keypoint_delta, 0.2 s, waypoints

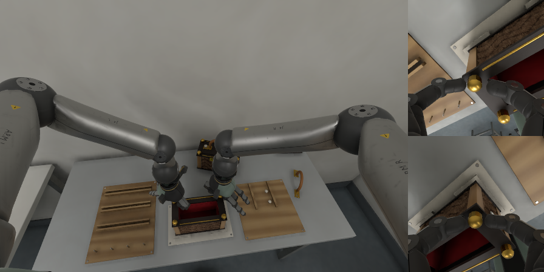R 63 702 307, 0 100 0, 89 0 -46, 21, tips 0 -21 129, 23 101 130, 0 18 131, -23 101 131. L -111 702 285, 0 100 0, 85 0 -53, 23, tips 0 21 129, 23 -101 131, 0 -19 131, -23 -99 132. Base. Camera 828, 0 75 66, 100 0 0

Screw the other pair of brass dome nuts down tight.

R500500500491501482509500519t500499500i500500500m500501500r500503497 L500500500510500519489500483t500500500i500498498m500499500r500496496 B500500500
